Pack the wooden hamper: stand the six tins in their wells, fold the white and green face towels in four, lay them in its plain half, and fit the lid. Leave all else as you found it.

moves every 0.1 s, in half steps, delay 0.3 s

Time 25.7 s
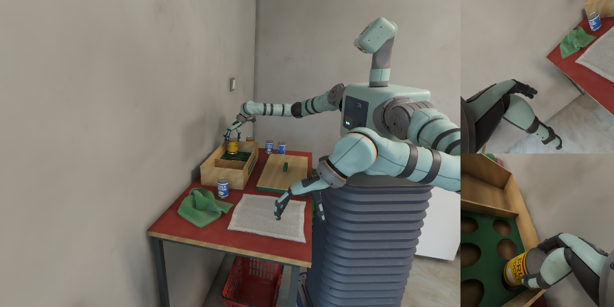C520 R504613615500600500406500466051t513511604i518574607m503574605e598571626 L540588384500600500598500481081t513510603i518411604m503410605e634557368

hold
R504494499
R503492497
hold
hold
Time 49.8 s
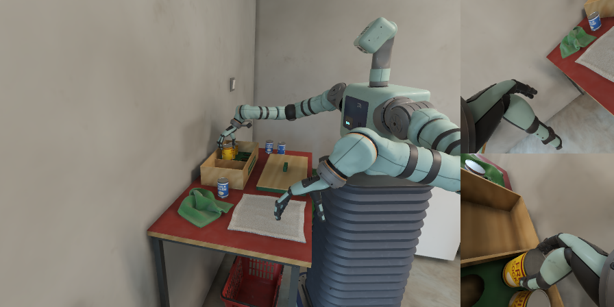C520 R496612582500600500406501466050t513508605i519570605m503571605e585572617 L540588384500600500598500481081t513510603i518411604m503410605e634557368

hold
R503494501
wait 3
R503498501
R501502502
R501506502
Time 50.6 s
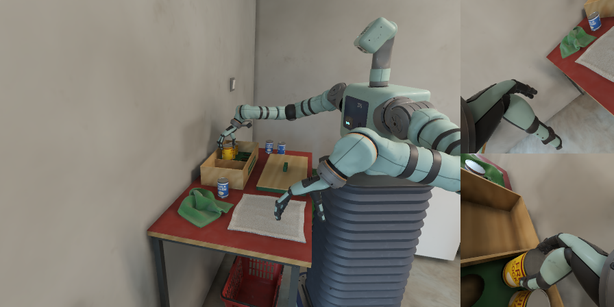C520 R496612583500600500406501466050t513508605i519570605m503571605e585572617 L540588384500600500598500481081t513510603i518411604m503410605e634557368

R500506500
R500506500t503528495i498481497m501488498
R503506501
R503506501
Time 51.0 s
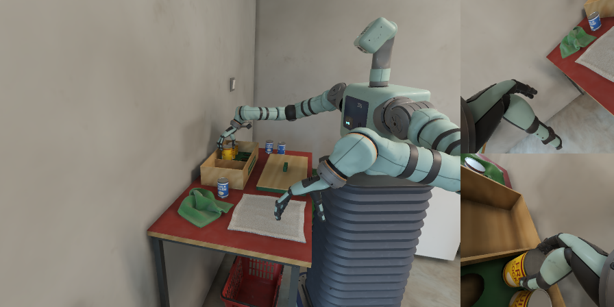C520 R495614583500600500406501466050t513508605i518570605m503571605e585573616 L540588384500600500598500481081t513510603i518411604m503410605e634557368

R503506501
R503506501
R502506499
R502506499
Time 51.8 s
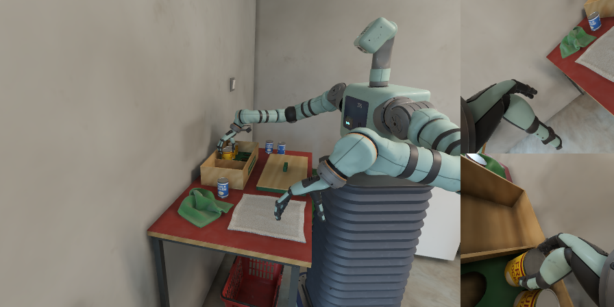C520 R495619583500600501406501466050t514507605i517570605m504571605e586575615 L540588384500600500598500481081t513510603i518411604m503410605e634557368

R503506501
R503504501
hold
hold
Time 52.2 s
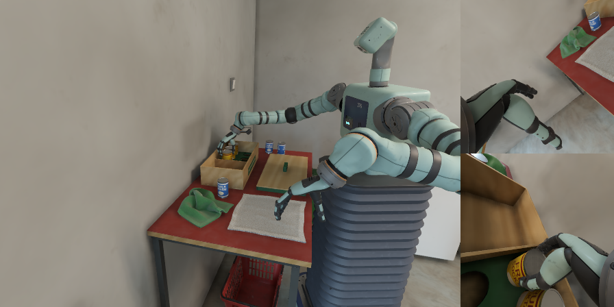C520 R495621582500600500406500466051t513507604i517570605m504571605e586576615 L540588384500600500598500481081t513510603i518411604m503410605e634557368

R501502504
hold
R501496502
hold
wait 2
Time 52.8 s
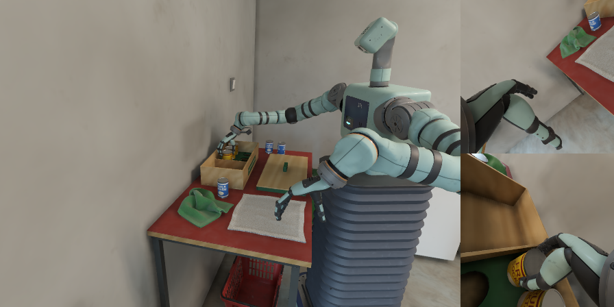C520 R495621582500600500406500466051t513507604i517570605m504571605e586576615 L540588384500600500598500481081t513510603i518411604m503410605e633557368

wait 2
R503498503t500515499i500491499m500494499
Rt501500500i500499500m500499500
Rt500499500i500501500m500501500
Rt500499500i500502500m500502500
Rt499499500m500502500
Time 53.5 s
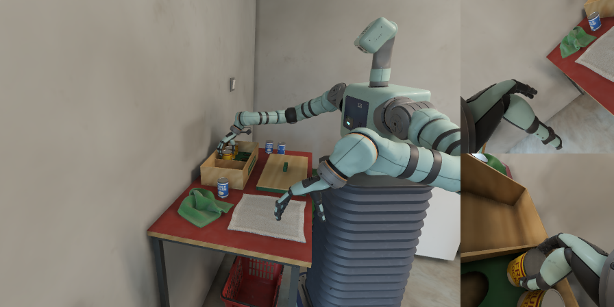C520 R495621582500600500406500466053t514506604i518571605m504571605e586576615 L540588384500600500598500481081t513510603i518411604m503410605e634557368

Rt499498500i499502500m500503500
R503498501t499494500i499507500m500506500
Rt500496500i500507500m500505500
Ri501503500m500502500
hold
R503490501t500501500
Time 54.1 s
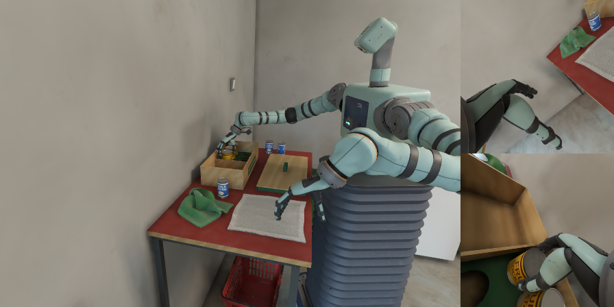C520 R495621583500600500406501466065t513500604i517578605m504578605e586576615 L540588384500600500598500481081t513510603i518411604m503410605e633557368

R503476501
R504450499
R503422495
R500418475500504500500t500498500i500502500m500503500
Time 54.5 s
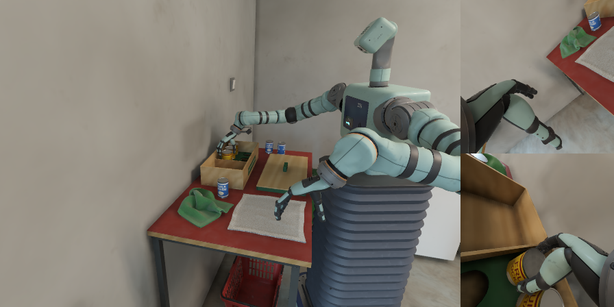C520 R495619583500600501406501466064t513501604i518578605m504578605e586575615 L540588384500600500598500481081t513510603i518411604m503410605e634557368

R499438439500512500500
R497466413500516500500i500502500
R497488400498516501500
R498498396498516501500
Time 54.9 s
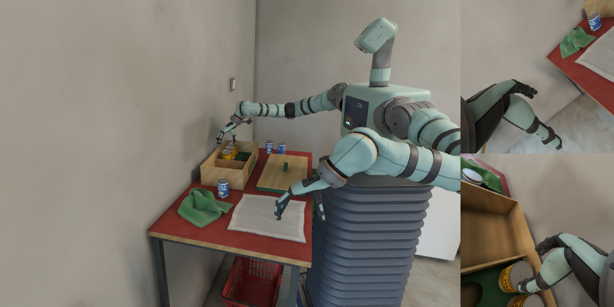C520 R495605578500600501405500468066t513500604i518578605m504579605e584570617 L540588384500600500598500481081t513510603i518411604m503410605e634557368

R497500394498518501500
R498500396500518500500
R498502396500516500500
R497502394498516501500
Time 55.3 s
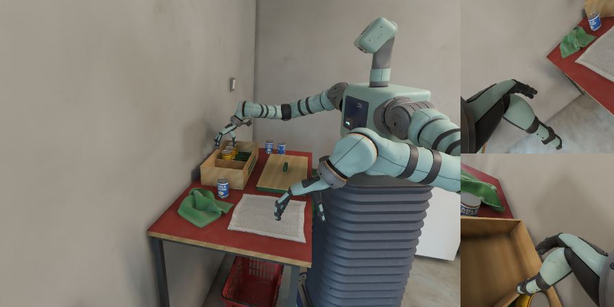C520 R494603553500600500402500482069t513499604i518580605m504580605e573571605 L540588384500600500598500481081t513510603i518411604m503410605e633557368

R498500396498518501500
R498500398500518500500
R498502396498518501500
R497506400499516503500
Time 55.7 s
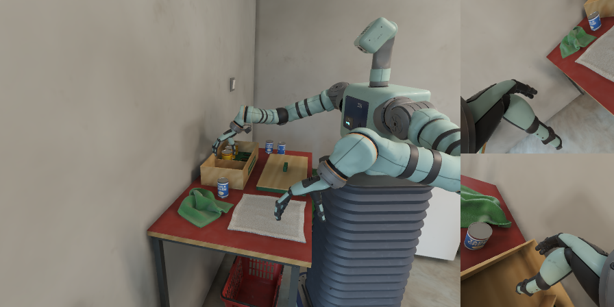C520 R493604529501600500400501496069t513499604i518580605m504580605e564573587 L540588384500600500598500481081t513510603i518411604m503410605e634557368

R499516406501516502500
R500522429500512500500
R501526464
R501522491
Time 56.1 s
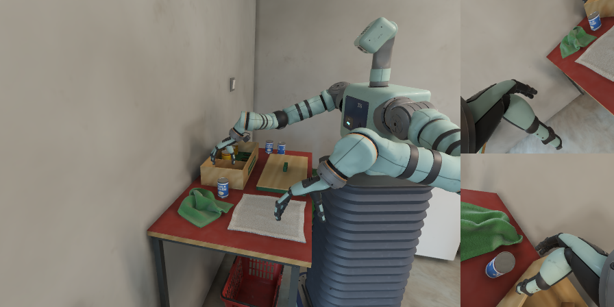C520 R492606506500600500400500509069t513499604i518580605m504580605e559572565 L540588384500600500598500481081t513510603i518411604m503410605e634557368

R503510501
hold
hold
hold
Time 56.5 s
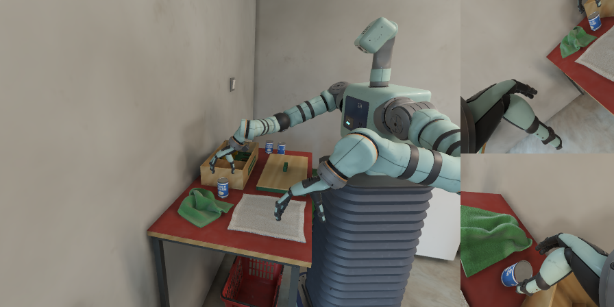C520 R491611501501600500401501511069t513499604i518580605m504580605e559573559 L540588384500600500598500481081t513510603i518411604m503410605e634557368

R502508506
R501522510
R499538511499500503500
R499548511
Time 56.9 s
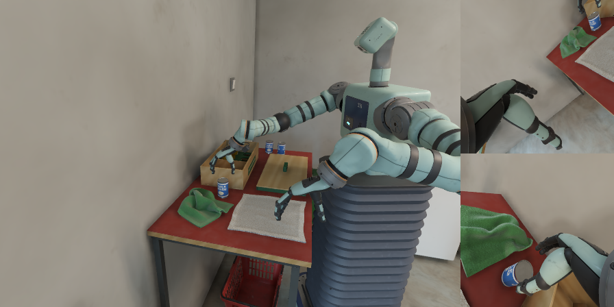C520 R492612501501600500401501511069t513499604i518580605m504580605e560573559 L540588384500600500598500481081t513510603i518411604m503410605e634557368

R501544508
R501528504
R503512501
R503502501
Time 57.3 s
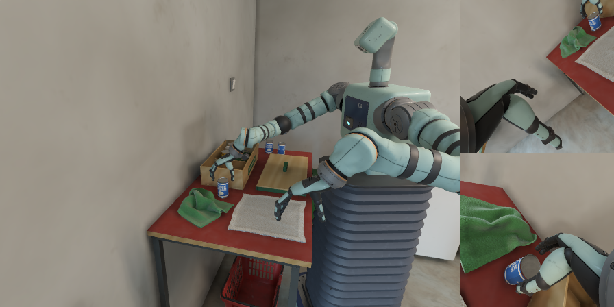C520 R491622503500600500401500511069t513499604i518580605m504580605e562577560 L540588384500600500598500481081t513510603i518411604m503410605e634557368

hold
hold
Rt500504500i500498500m500498500
Rt500506500i500495500m500495500
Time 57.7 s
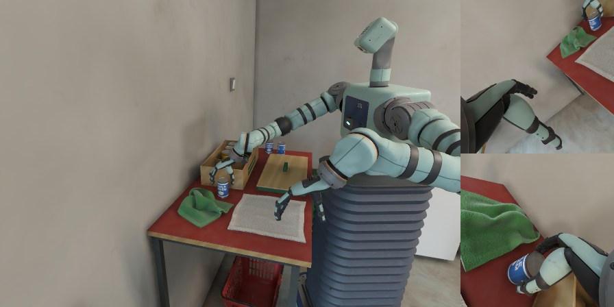C520 R491624503500600500401500511069t513499604i518580605m504580605e562578560 L540588384500600500598500481081t513510603i518411604m503410605e634557368

hold
Rt500506500i500495500m500495500
Rt500505500i500495500m500495500
Rt500505500i500495500m500495500
Rt499505500i500495500m500495500
Rt499505500i500495500m500495500
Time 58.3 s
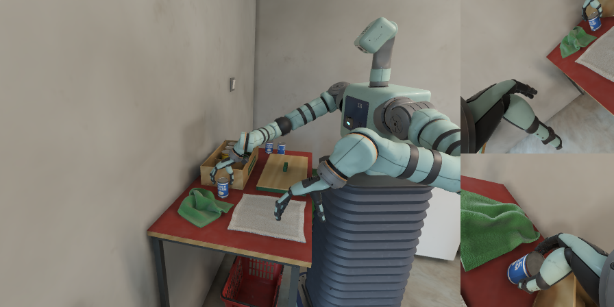C520 R491624503500600500401500511058t513505604i518575605m504576605e562578560 L540588384500600500598500481081t513510603i518411604m503410605e634557368

Rt500505500i500495500m500495500
Rt500499500i500495500m500495500
Ri500499500m499495500
Rt500506500i500497500m500498500
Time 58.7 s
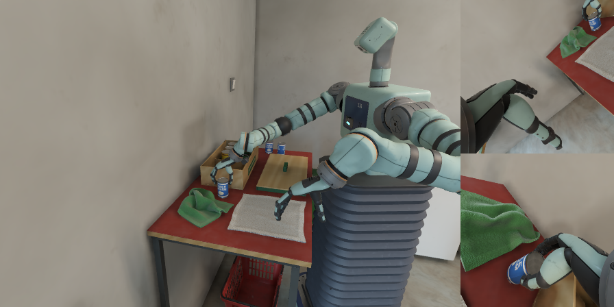C520 R491624503500600500401500511046t513510604i518569605m504570605e562578560 L540588384500600500598500481081t513510603i518411604m503410605e634557368

Rt501519498i499491499m500497499
Rt502529494i499484497m500494498
Rt502528493i499483496m500492497
Rt502528492i499480495m500489497
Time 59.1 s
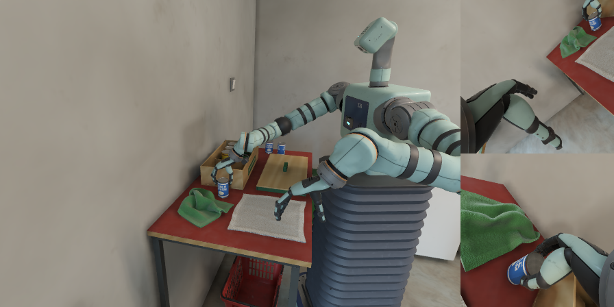C520 R491624503500600500401500511043t513510605i518565606m504566606e562578560 L540588384500600500598500481081t513510603i518411604m503410605e634557368

Rt501524494i499482496
Rt501519496i500486497m501491498
hold
R503494501
R503482501
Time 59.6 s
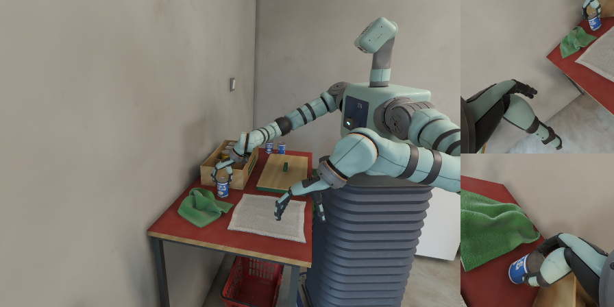C520 R491624503500600500401500511040t513513605i518565605m503566605e562578560 L540588384500600500598500481081t513510603i518411604m503410605e634557368

R503466501
R503440503e487476506
R503414503t501522495i499486497e483466506
R503398503t502525494i499484497m500491498e482462502
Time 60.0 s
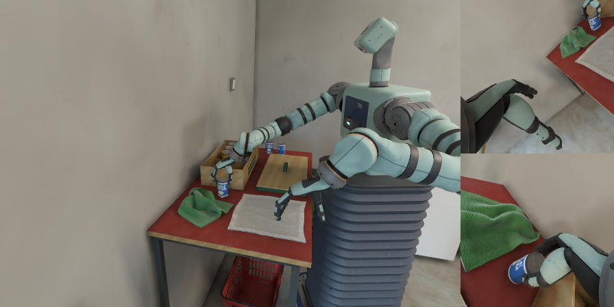C520 R491622503500600500401500511040t513513605i519564605m504566605e561577560 L540588384500600500598500481081t513510603i518411604m503410605e634557368

R505398509t502527493i499483496m500490498e482462504
R512414532t502529492i498482496
R520436561
R527464584m500489497
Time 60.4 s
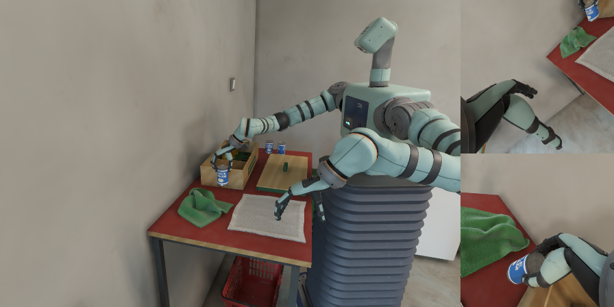C520 R491604503499600499401500511040t512513605i519564605m504566605e558570562 L540588384500600500598500481081t513510603i518411604m503410605e634557368

R531486597
R533498601
R533500601
R533498601
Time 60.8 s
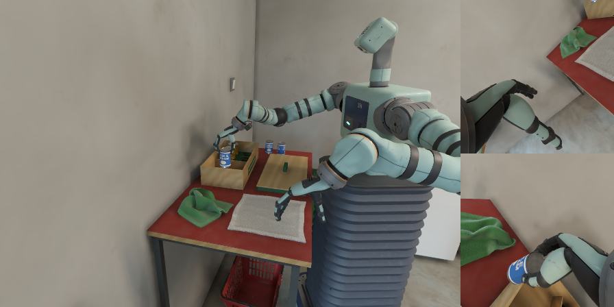C520 R495592517499600499401499511039t512513605i517565605m503566605e560571578 L540588384500600500598500481081t513510603i518411604m503410605e634557368

R534498600
R534500600
R533500601
R533498601
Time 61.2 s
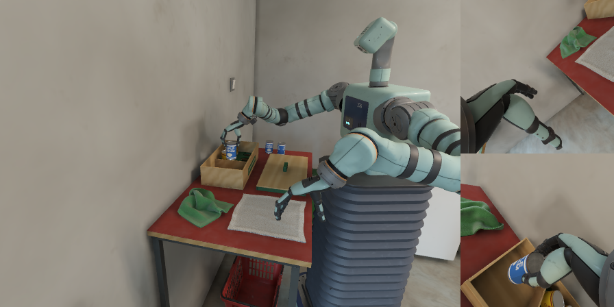C520 R502592539499600499401499511039t512513605i517565605m503566605e569574597 L540588384500600500598500481081t513510603i518411604m503410605e634557368

R533498601
R532498599
R532498599
R532498599
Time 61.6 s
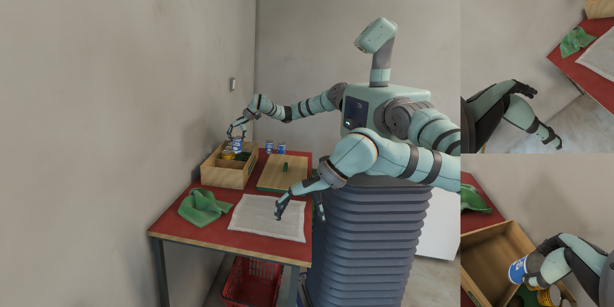C520 R509592561499600499401499511039t512513605i517565605m503566605e582573614 L540588384500600500598500481081t513510603i518411604m503410605e634557368

R533496596
R533496596502500499500
R531498597e568480535
R529498589e561484527
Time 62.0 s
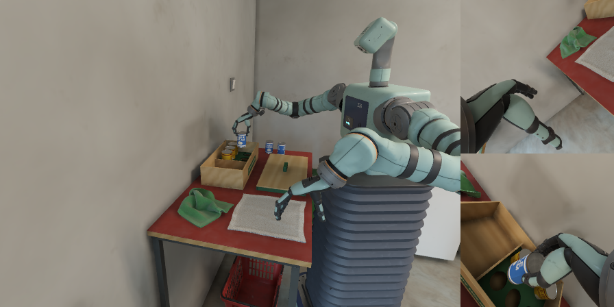C520 R516593583499600499401499511039t512513605i517565605m503566605e598568627 L540588384500600500598500481081t513510603i518411604m503410605e634557368

R528498579e553484521
R522502562e540490514
R515510546e527500506
R508532525
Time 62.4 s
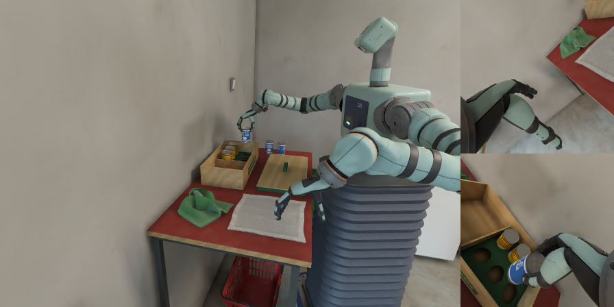C520 R522593603499600500401499511039t512513605i517565605m503566605e612564633 L540588384500600500598500481081t513510603i518411604m503410605e633557368

R504552507
R502566499
R502572499
R502556499t501528492m502489497
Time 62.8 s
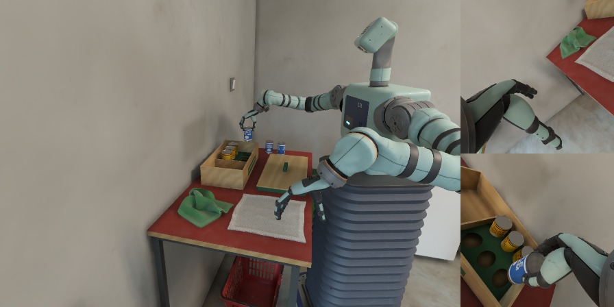C520 R525598611500600500401500511039t512513605i517565605m503566605e617568633 L540588384500600500598500481081t513510603i518411604m503410605e633557368

R504536499
R504516499
hold
hold
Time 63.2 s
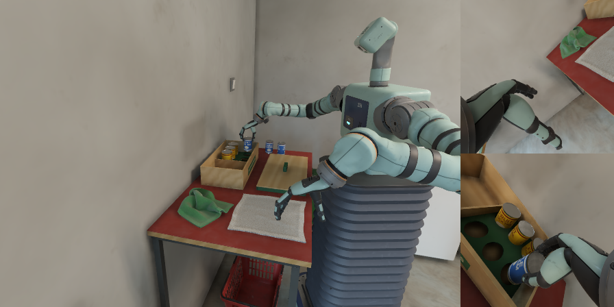C520 R525612611500600500401500511039t512513605i517565605m503566605e619575631 L540588384500600500598500481081t513510603i518411604m503410605e633557368

hold
R502496499
R499500498
R499504496
R500504494
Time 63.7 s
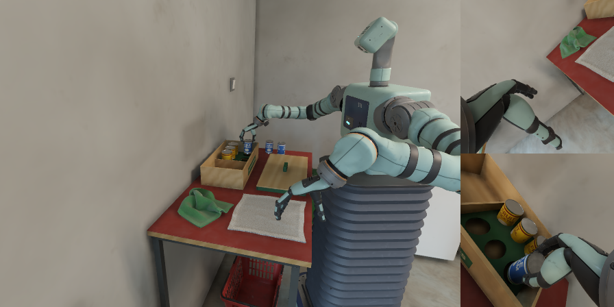C520 R525614611500600500401500511039t511513604i518565605m504566605e619575631 L540588384500600500598500481081t513510603i518411604m503410605e633557368

R500504494
R501506497
R502506499
R503506501
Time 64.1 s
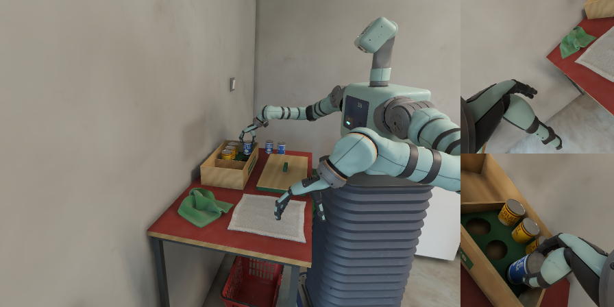C520 R524616610500600500401500511039t511513604i518565605m504566605e618577630 L540588384500600500598500481081t513510603i518411604m503410605e633557368

R503506501
R502506499t503528492
R502506499
R502506499
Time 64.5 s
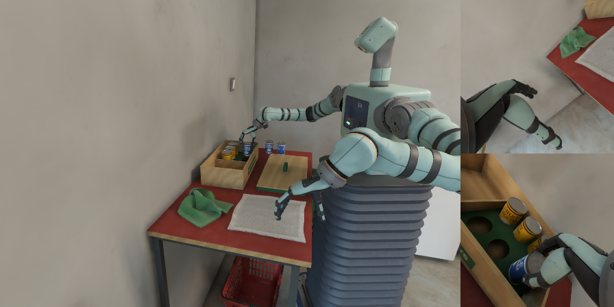C520 R524618610500600500401500511039t511513604i518565605m504566605e618578629 L540588384500600500598500481081t513510603i518411604m503410605e633557368

R503508501
R503508501
R502506499
R502506499
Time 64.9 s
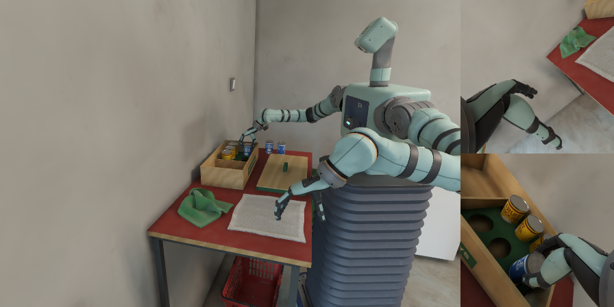C520 R524620610500600500401500511039t511513604i518565605m504566605e619579629 L540588384500600500598500481081t513510603i518411604m503410605e633557368

R502506499
R502504499
R503502501
R503502501t504528493m500489498
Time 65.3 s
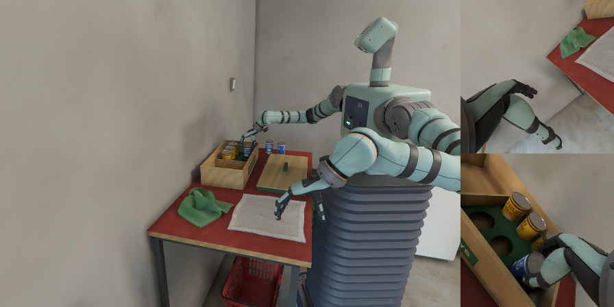C520 R524622610500600500401500511039t511513604i518565605m504566605e619580628 L540588384500600500598500481081t513510603i518411604m503410605e633557368

hold
hold
R501498502
hold
R503498501
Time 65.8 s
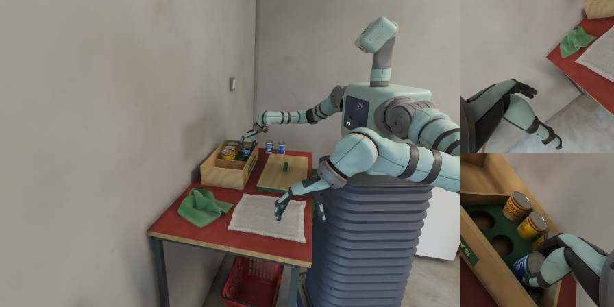C520 R524623610499600500401499511039t512513604i518565605m503566606e619581628 L540588384500600500598500481081t513510603i518411604m503410605e633557368

hold
R503496501
hold
hold
hold
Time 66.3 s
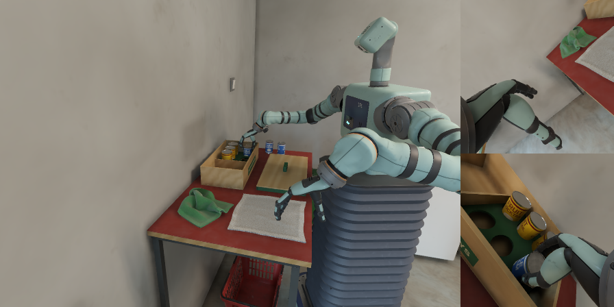C520 R524623610500600500401500511039t513513605i517564605m503566606e619580628 L540588384500600500598500481081t513510603i518411604m503410605e633557368

R500498500t501521495i500487497m500493498
Rt500506500i500496500m500498500
Rt500499500i500501500m500501500
Rt500499500i500501500m500501500
Rt500499500i500502500m500502500
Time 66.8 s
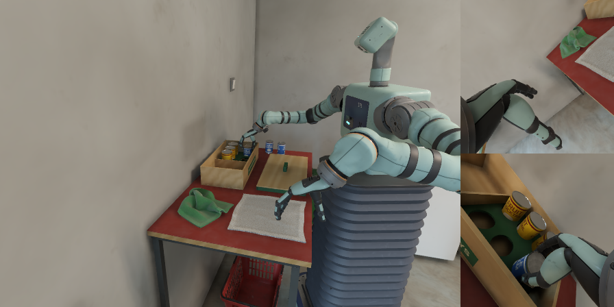C520 R524623610500600500401500511040t513513604i518565605m503566606e619580628 L540588384500600500598500481081t513510603i518411604m503410605e633557368

Rt500498500i500502500m500503500
Rt500494500i499506500m500506500
Ri500506500
Rt500497500i500504500m500502500
Ri500501500
R502494499t500501500
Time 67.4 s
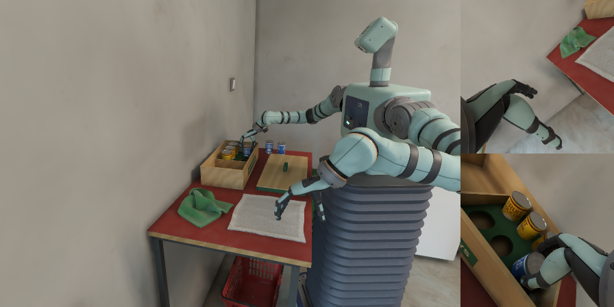C520 R524623610500600500401500511051t513507605i517570606m503571606e619580628 L540588384500600500598500481081t513510603i518411604m503410605e633557368

R504484499
R504466501
R504436501
R511414507t500496500i500504500m500504500
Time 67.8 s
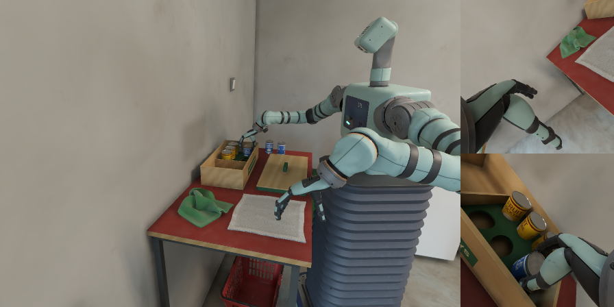C520 R524622610500600500401500511054t513506605i518572605m503572606e619580628 L540588384500600500598500481081t513510603i518411604m503410605e633557368

R534424527499496498500t500492500i500508500m500508500
R559448546499492498500e559448527
R575474558500490500500e581466518
R584496565500488500500e595484507
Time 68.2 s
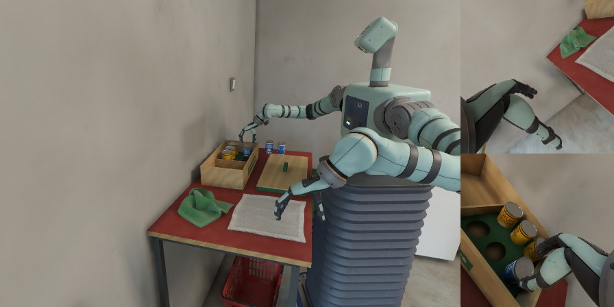C520 R526608611499600500401499511057t513505605i518574606m503574606e621569634 L540588384500600500598500481081t513510603i518411604m503410605e633557368

R585506569502488499500e592496498
R585510567501488497500e585502491
R582518564501488497500e577514484
R568526556500490500500
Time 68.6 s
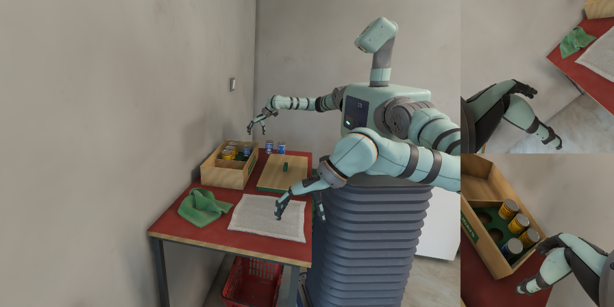C520 R542604624500600500400500502069t513498605i518580606m503580606e640565635 L540588384500600500598500481081t513510603i518411604m503410605e633557368

R543530536500494500500
R520530517
R508518504
R502504499
